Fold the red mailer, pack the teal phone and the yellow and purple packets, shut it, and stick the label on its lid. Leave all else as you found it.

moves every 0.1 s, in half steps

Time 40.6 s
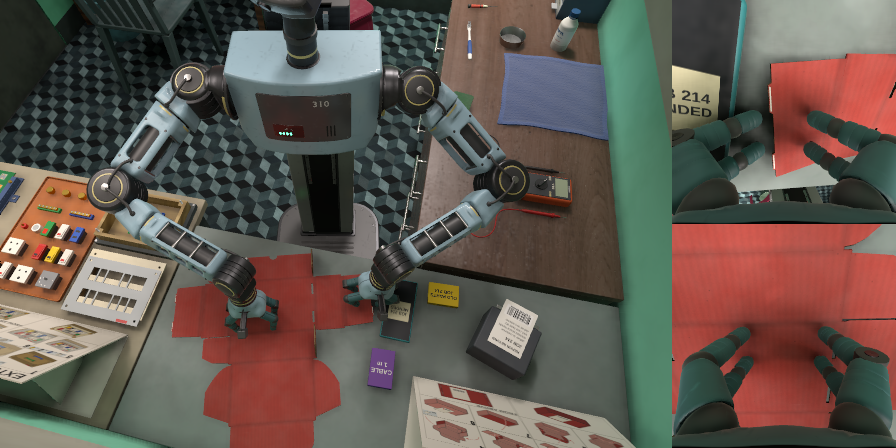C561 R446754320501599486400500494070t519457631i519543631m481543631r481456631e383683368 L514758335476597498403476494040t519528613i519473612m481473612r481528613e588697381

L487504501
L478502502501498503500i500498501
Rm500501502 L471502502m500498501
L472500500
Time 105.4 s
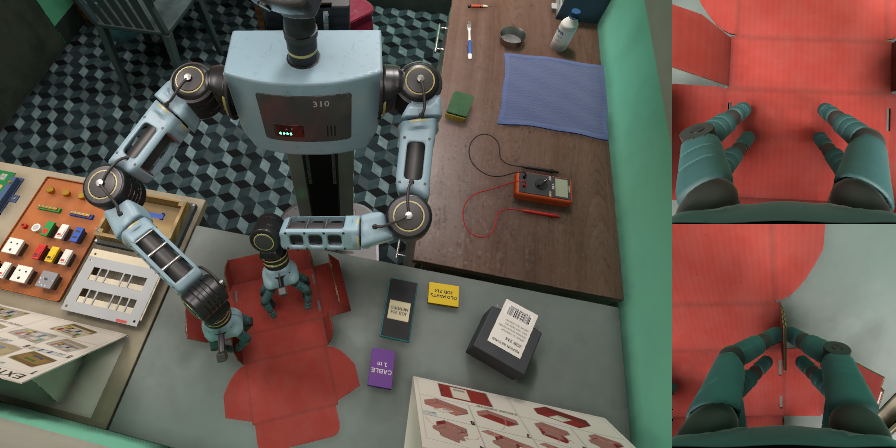C561 R436746306503599486402500478000t519493630i519507630m481521631r481479631e382682368 L467752330513589455403501475069t519543631i519458631m481458631r481543631e535691355

Rt500502499i500497498
R497498501t500504498i500495496
R497494503498500499500t500505498i500493495
R498492506t500507497i500490494
R496490509496500499500t500509496i500487493
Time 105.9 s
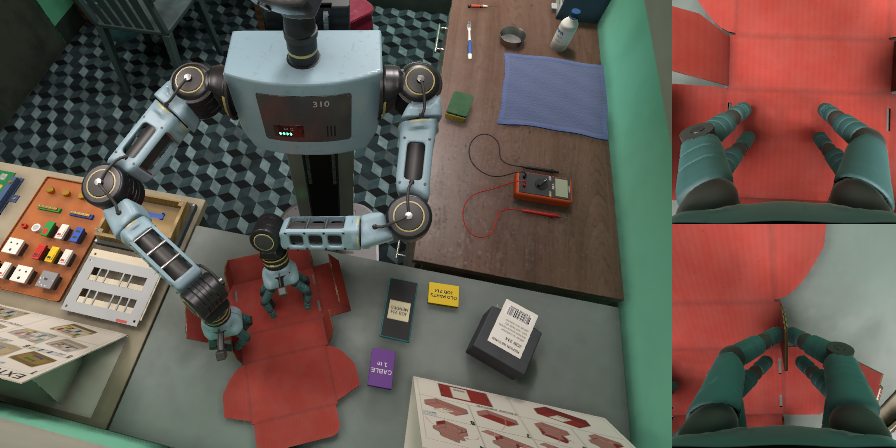C561 R436746307503599485402500478000t519493630i519508630m481521631r481479631e381681369 L467752330513589455403501475069t519543631i519458631m481458631r481543631e535691355

R498488512496500499500t500510496i500485493 Lr500507501
R494488515494500498500
R495488519493500497500
R493488523492500499500
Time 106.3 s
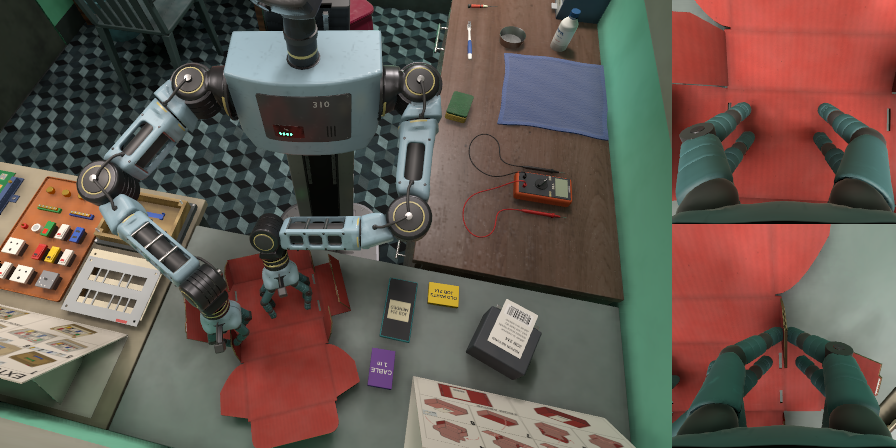C561 R436744309504598482402500478000t519493631i519508630m481521631r481479631e379681371 L467752330513589455403501475069t519543631i519458631m481458631r481543631e535691355

R493490525492500499500
R492494527492500499500
R493496523493500497500
hold
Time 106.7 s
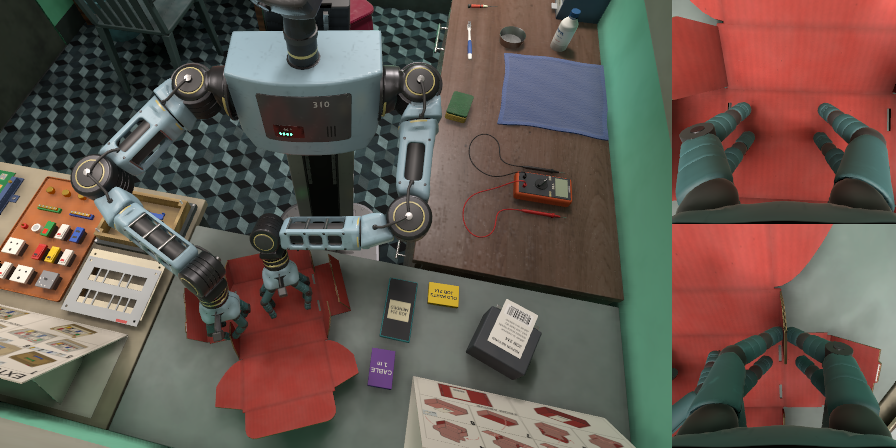C561 R435743313504597478402499478000t519493631i519508630m481521631r481479631e375680374 L467752330513589455403501475069t519543631i519458631m481458631r481543631e535691355

R496498509
hold
hold
hold
R494502515496500499500
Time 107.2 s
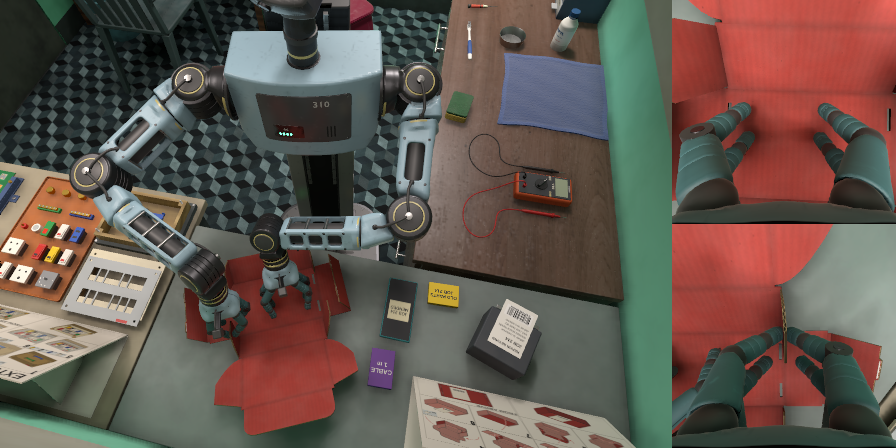C561 R435743314505597477402500478000t519493631i519508630m481521631r481479631e374680375 L467752330513589455403501475069t519543631i519458631m481458631r481543631e535691355

R494506528492500499500
R492510538490500498500
R492514540490500498500
R492518540t499502499i500496498
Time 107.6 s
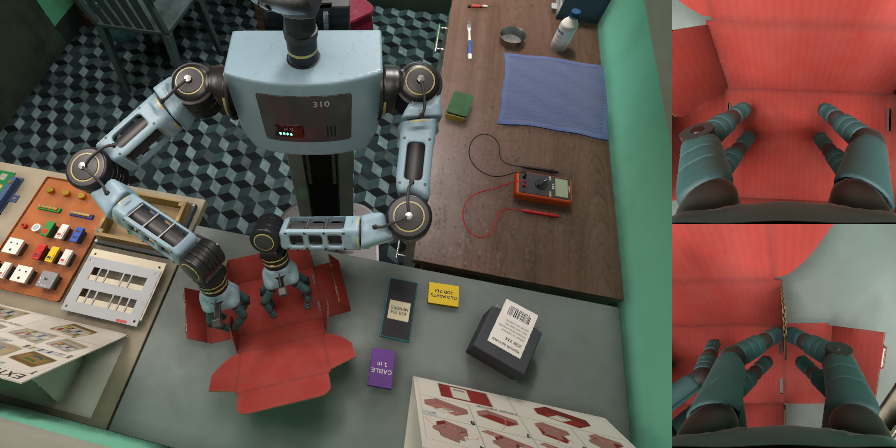C561 R434743318506596471402499478000t519494631i519508630m481521631r481479631e370681380 L467752330513589455403501475069t519543631i519458631m481458631r481543631e535691355

R490522537496500499500t499502498i500493497
R491526535t499504497i500490496
R492526531t499506497i500487495
R493526529t499507497i500486494
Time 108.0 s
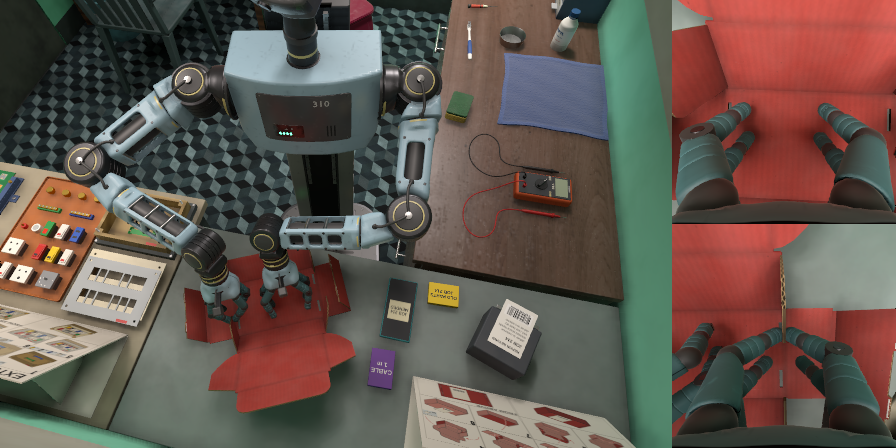C561 R433746324506595469402499478000t518493630i519507630m481521631r481479631e367681384 L467752330513589455403501475069t519543631i519458631m481458631r481543631e535691355

R494528528t499509497i500485493 Lr500506502
R495522519
hold
hold
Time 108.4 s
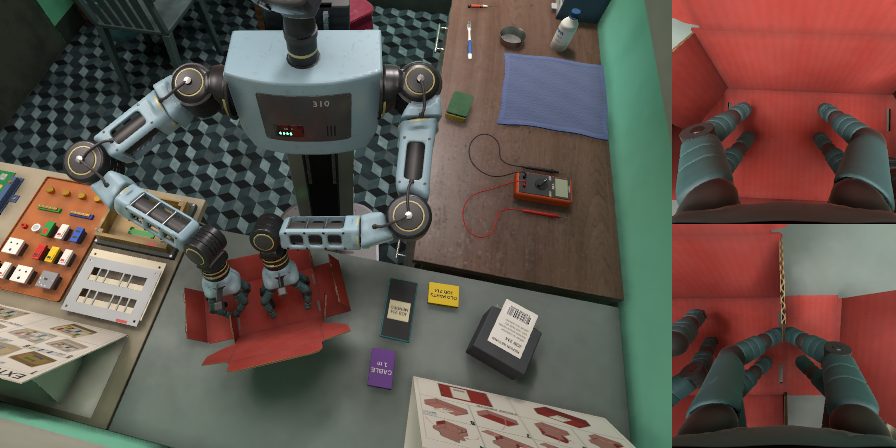C561 R432749327506595469402499478000t518493631i519507630m481521631r481479631e366682385 L467752330513589455403501475069t519543631i519458631m481458631r481543631e535691355

R499506504
hold
hold
Lr500507502
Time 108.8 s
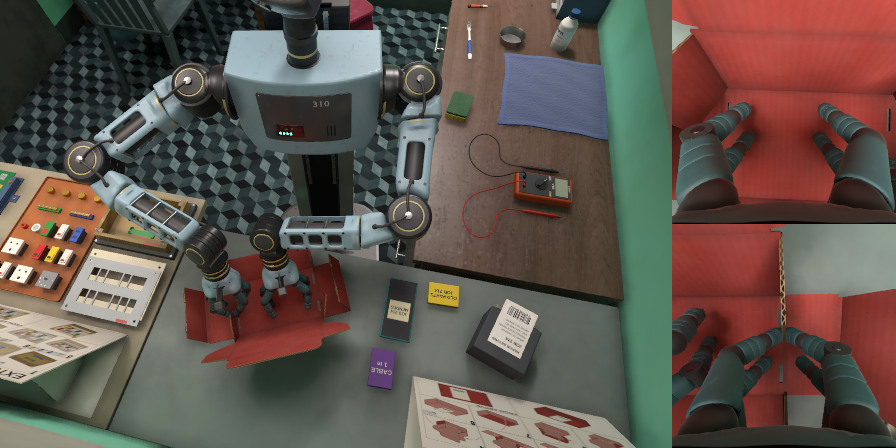C561 R432750327506595469402499478000t518493631i519507630m481521631r481479631e366682386 L467752330513589455403501475069t519543631i519458631m481458631r481543631e535691355

Rt500483500i500508499
Rt500486498
Rt500488497i500507499
Rt500492500i500511501
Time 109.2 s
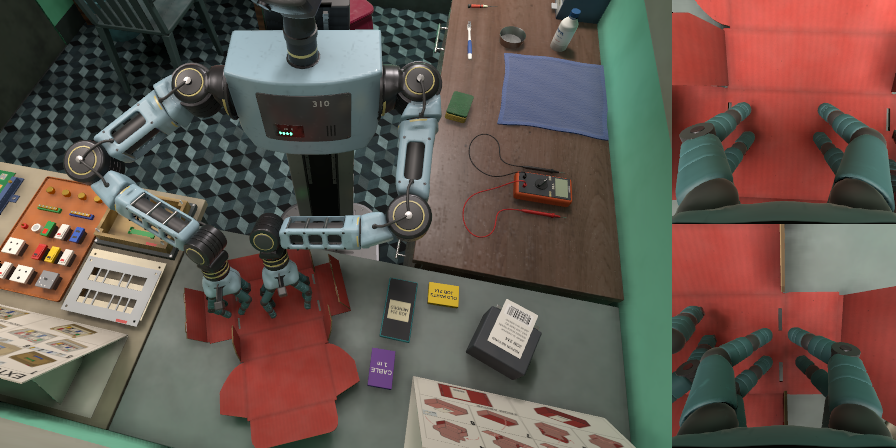C561 R432750328506595469402500478017t518480629i519513629m481521631r481479631e366682386 L467752330513589455403501475069t519543631i519458631m481458631r481543632e535691355

R499502497t501497502 Lr500507501
Rt501501502i500506502
hold
hold
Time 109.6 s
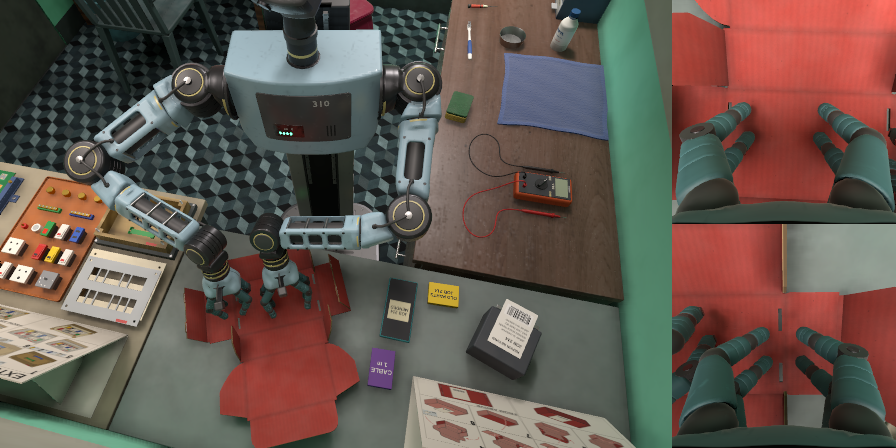C561 R432750327506595470402500478027t519477631i519520630m481521631r481479631e366682386 L467752330513589455403501475069t519543631i519458631m481458631r481543631e535691355

Lr500507501
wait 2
R504492474504500500500
R508484450510500502500
R513476430514500503500
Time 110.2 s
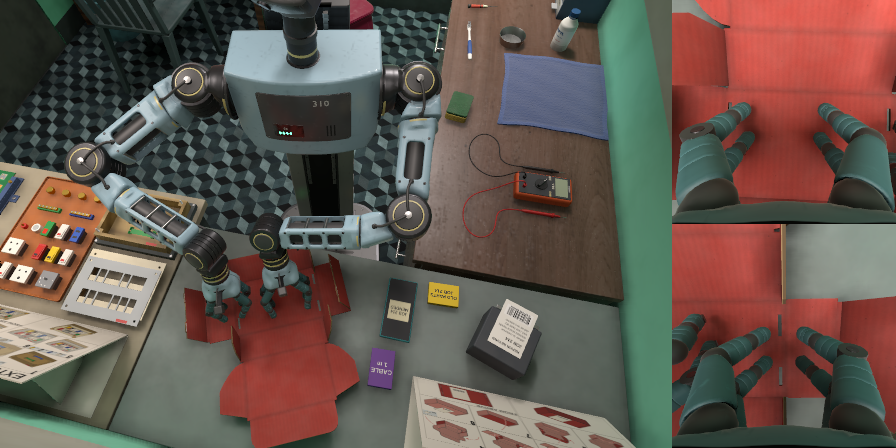C561 R432749325506595471402500478026t519479631i519521631m481521631r481479631e368682383 L467752330513588455403501475069t519543631i519458631m481458631r481543631e535691355

R516474425514500503500
R516472423514500503500
R515474427514500503500
R511482449
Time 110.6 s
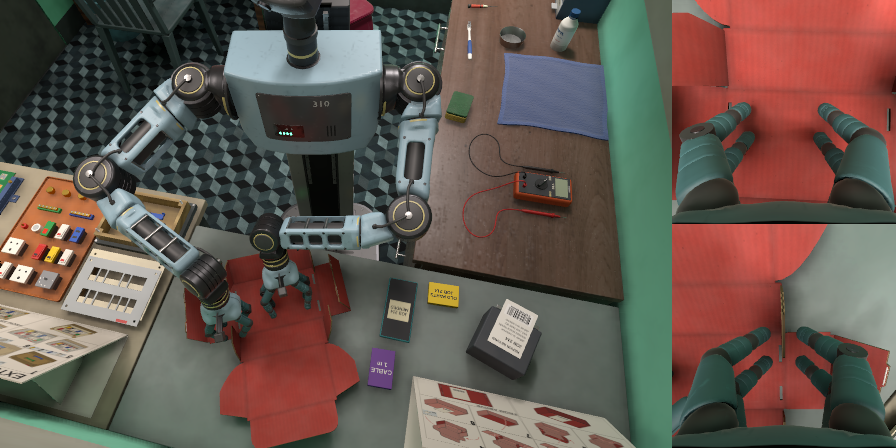C561 R435745312504598480402500478026t519479631i519521631m481521631r481479631e376682373 L467752330513589455403501475069t519543631i519458631m481458631r481543631e535691355

hold
hold
hold
hold
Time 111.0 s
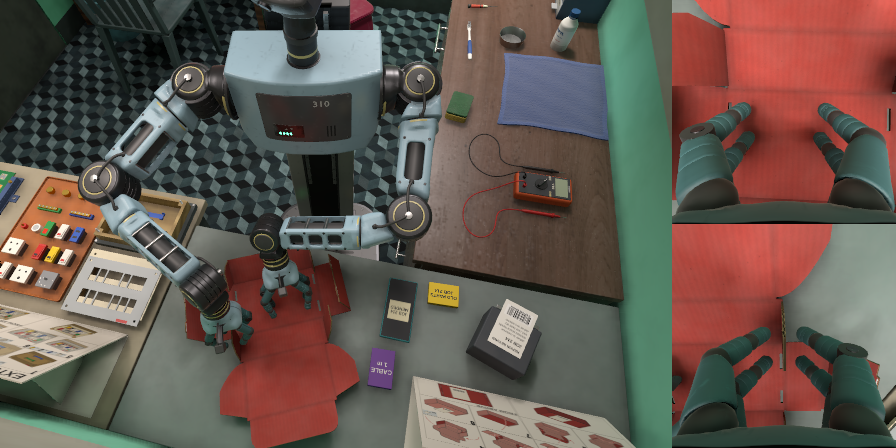C561 R436743308504598482402500478026t519479631i519521631m481521631r481479631e379681371 L467752330513589455403501475069t519543631i519458631m481458631r481543631e535691355

Rt500507500i500492500
Rt500518498i500486496
Rt500518497i500485496
Ri500486495
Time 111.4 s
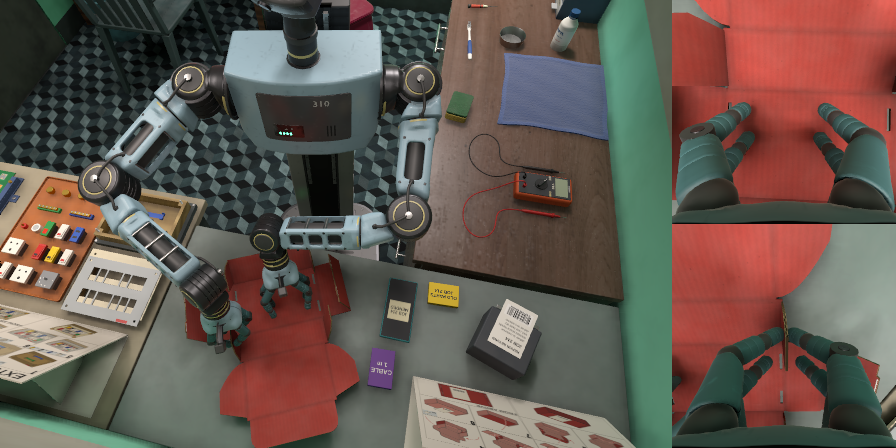C561 R436743308504598482402500478001t519493629i519510629m481521631r481479631e379681371 L467752330513589455403501475069t519543631i519458631m481458631r481543631e535691355

Rt500507498i500487495
R498500499t500510496i500486494
Rt499514494
Rt499518492
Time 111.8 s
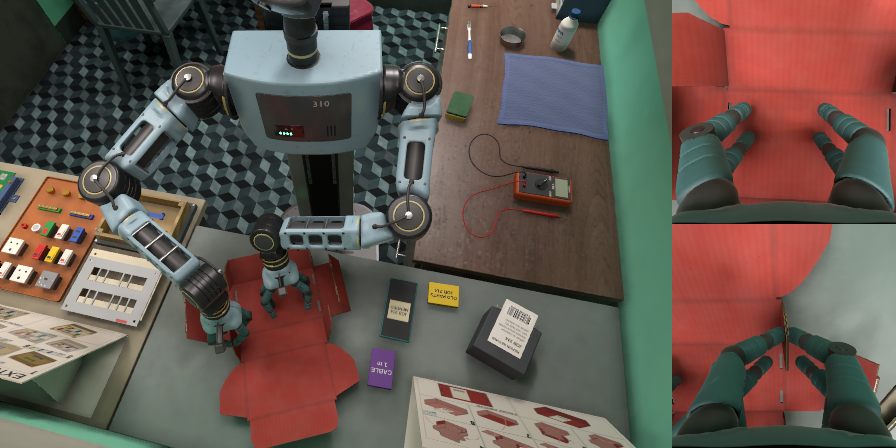C561 R436743308504598482402500478000t518496629i519509629m481521631r481479631e379681371 L467752330513589455403501475069t519543631i519458631m481458631r481543631e535691355

Rt499520490
Rt500520488
Rt500519487
hold
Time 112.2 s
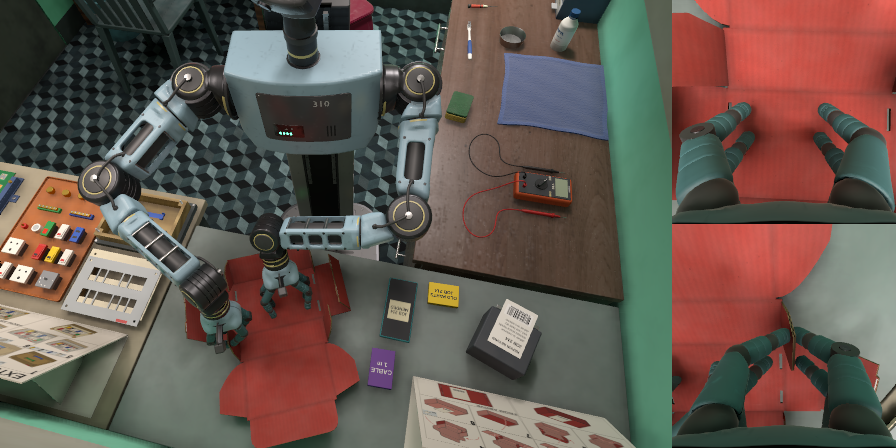C561 R436743308504598482402500478000t518501628i519514631m481521631r481479631e379681371 L467752330513589455403501475069t519543631i519458631m481458631r481543631e535691355

hold
hold
hold
hold
R499498504
